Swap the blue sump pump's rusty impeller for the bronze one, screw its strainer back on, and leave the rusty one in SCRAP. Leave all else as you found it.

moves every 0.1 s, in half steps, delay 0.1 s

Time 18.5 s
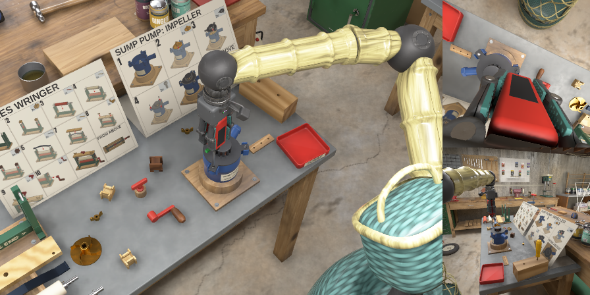C553 R503769461499600500430499428042e619722492

hold
hold
hold
R497524501
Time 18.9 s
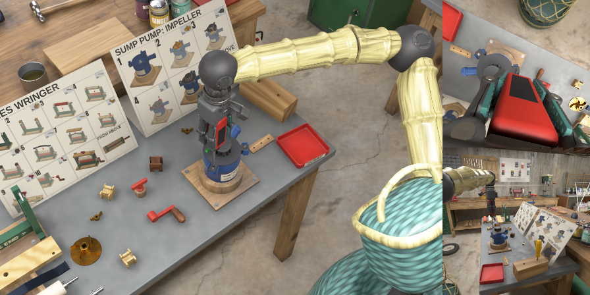C553 R503769461499600500430499428042e619722492

hold
hold
hold
hold
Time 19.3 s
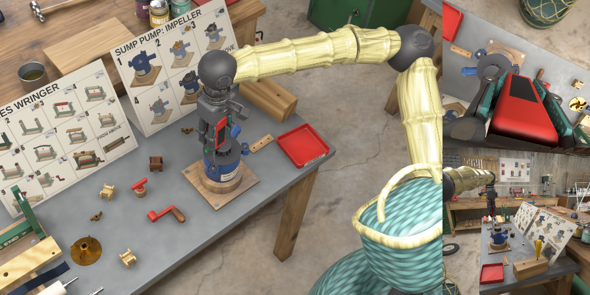C553 R503768461500600500430500428042e618722492

hold
R499526502
hold
hold
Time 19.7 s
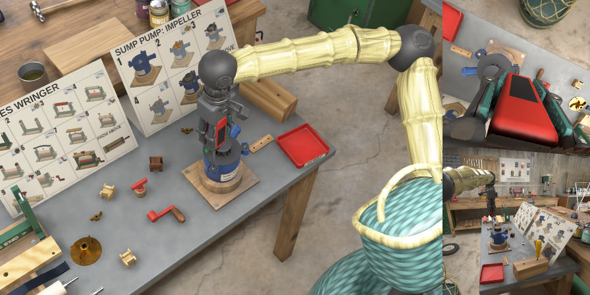C553 R503768460499600500430499429042e619722492

hold
hold
hold
R499506502
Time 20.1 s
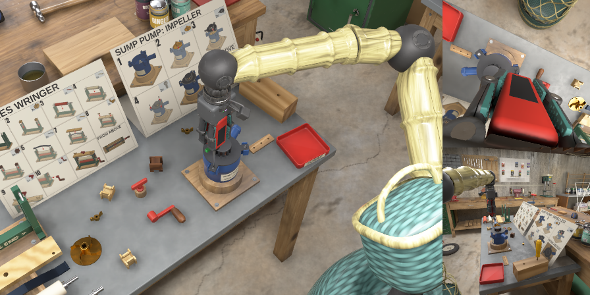C553 R503768460499600499430499428042e619722492

R499486502
R500466500
R497454501
R485472526
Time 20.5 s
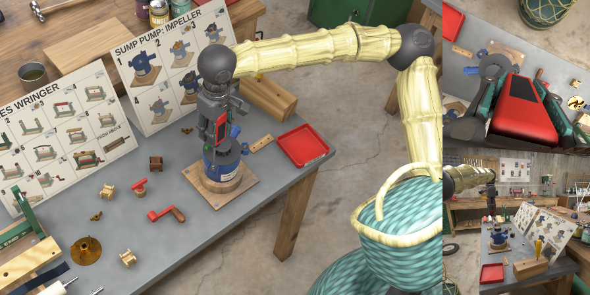C553 R503764461500600499430499428042e619721492

R474494558
R473508580
R480508585502500501500
R489510578
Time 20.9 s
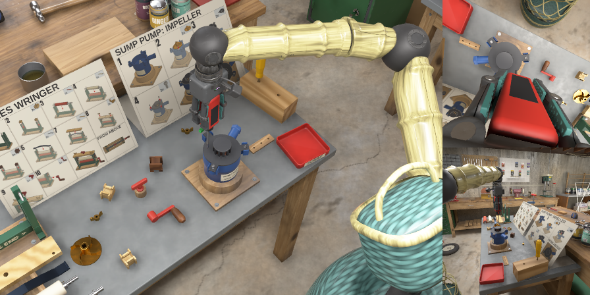C553 R499763474500600498430499428042e616721492

R497512570
R503510555
R504506536
R502502516
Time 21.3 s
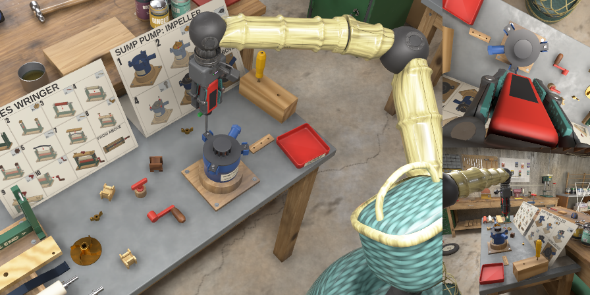C553 R498765488500600499430499428042e617725493

hold
hold
hold
R501500498
R504510495
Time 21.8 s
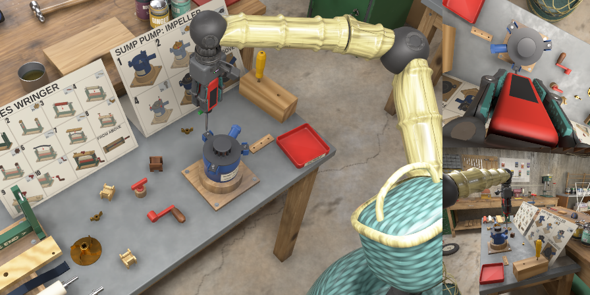C553 R498766490500600499430499428042e617725493

R507520494
R506520496
R503514499
R500512500
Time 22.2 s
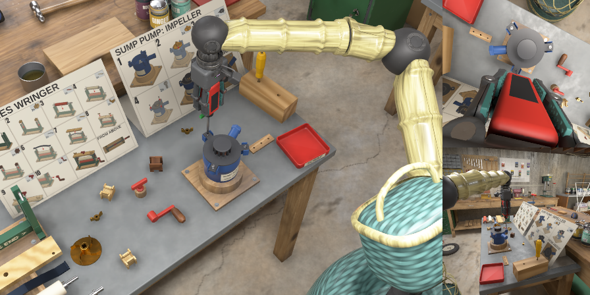C553 R499769489500600499430499428042e618727494

R500516500
R500518500
hold
hold
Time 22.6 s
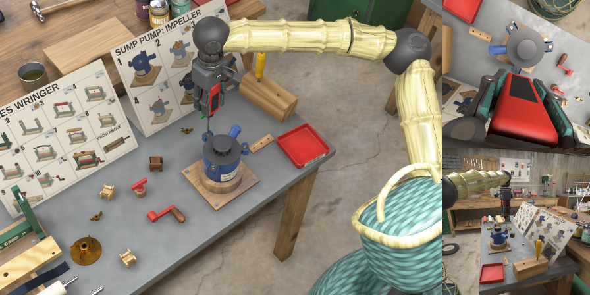C553 R500769489499600500430499428042e619727494

hold
hold
R497522501
hold
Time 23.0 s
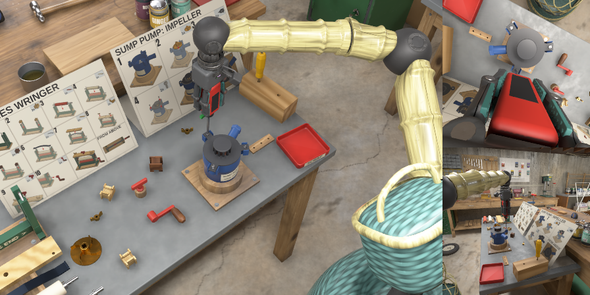C553 R500769489499600500430499428042e619727494

R499524502
R499526502
hold
hold
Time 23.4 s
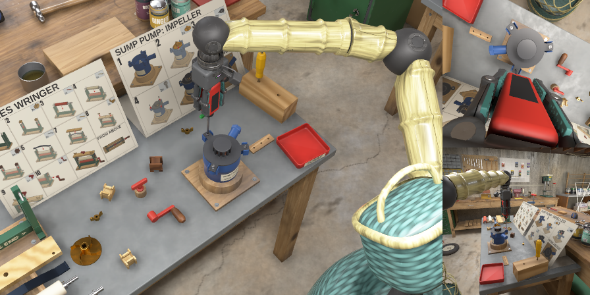C553 R500769489499600500430499428042e619726494

hold
hold
hold
R499526502
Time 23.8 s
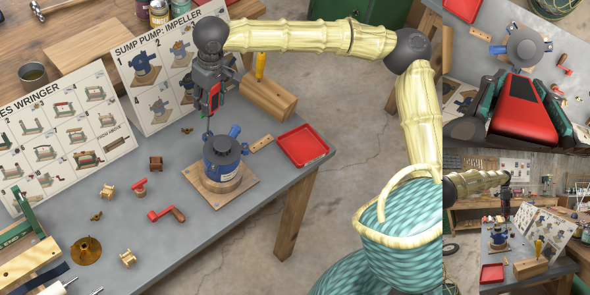C553 R500769489499600500430499428042e619726494

hold
hold
hold
hold
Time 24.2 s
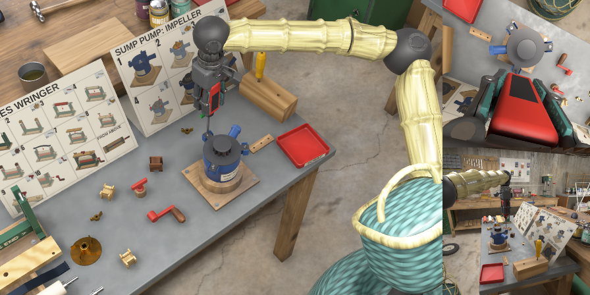C553 R500768489499600500430499428042e619726494

hold
hold
R497526501
hold
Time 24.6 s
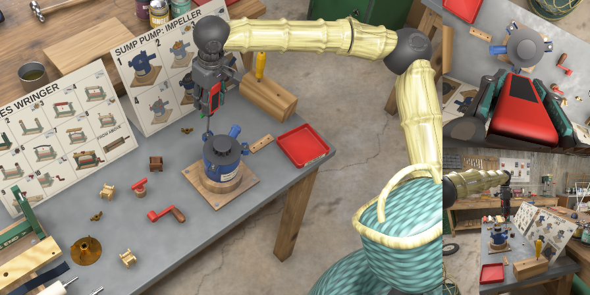C553 R500768489499600500430499428042e619726494

hold
hold
hold
hold
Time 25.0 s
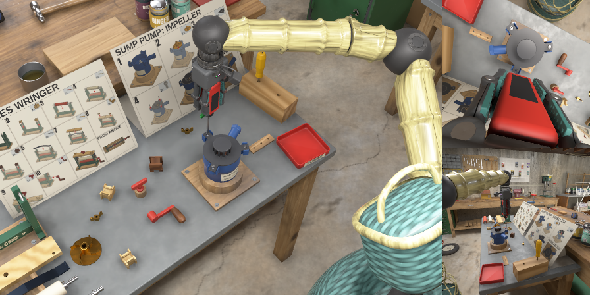C553 R499768489499600500430500428042e618726494

R499508502
R499488502
R500470500
R505456498
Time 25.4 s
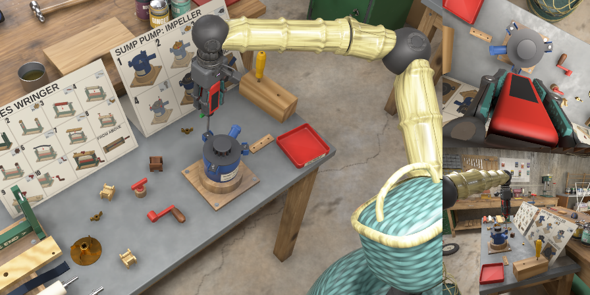C553 R499768489500600499430499428042e618726494

R533470494
R560492492
R577506487
R581508477
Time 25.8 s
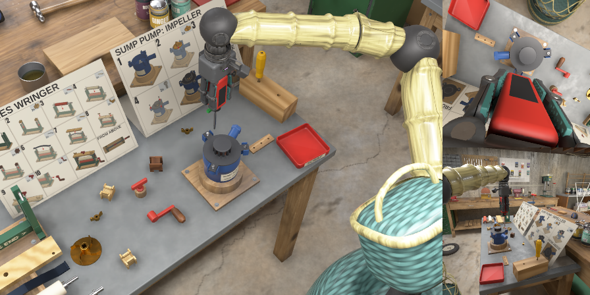C553 R506762488500600500430500428042e625723493

R572510467
R560512464
R543510470
R526506478
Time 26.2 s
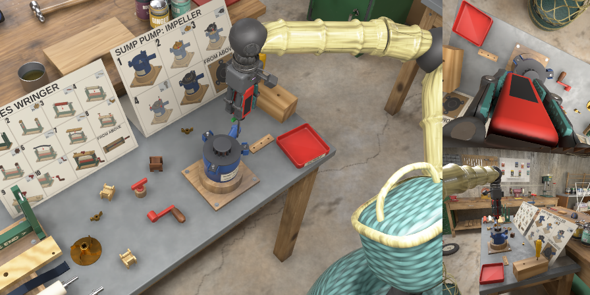C553 R522765482499600500430499428042e640725493

R512502488
hold
hold
hold
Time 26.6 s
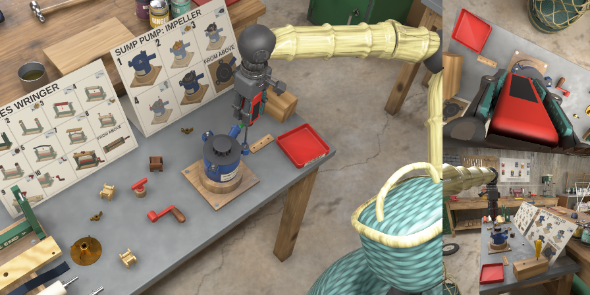C553 R526766479500600499430499428042e643725493

R500504496
R500514494
R500520494
R502518496
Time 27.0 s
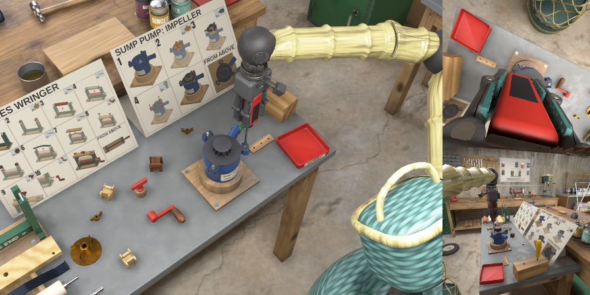C553 R526768479500600499430500428042e643726493

R501514498
R498518499
R497518501
hold
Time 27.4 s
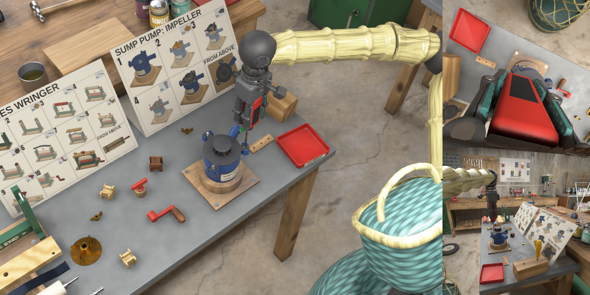C553 R526769478500600500430500428042e644726494

R500518500498500499500
hold
hold
hold
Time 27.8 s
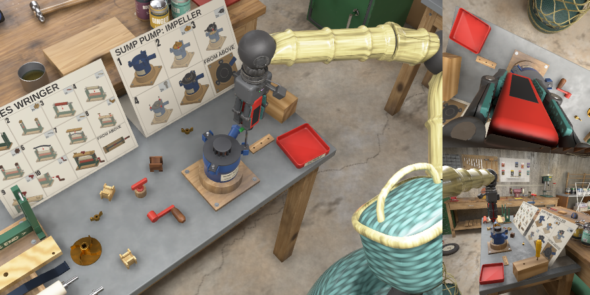C553 R526769478500600500430500429042e644726494

hold
hold
R499522502
R497524501
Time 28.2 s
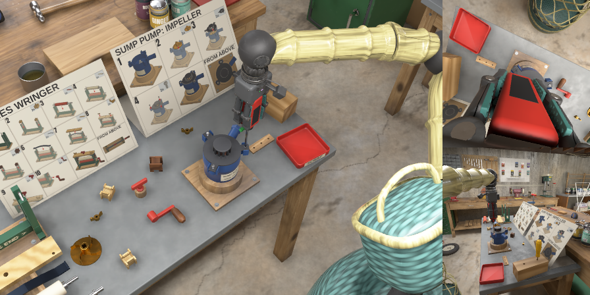C553 R526769478500600500430500429042e644726493

hold
hold
R500524500
hold
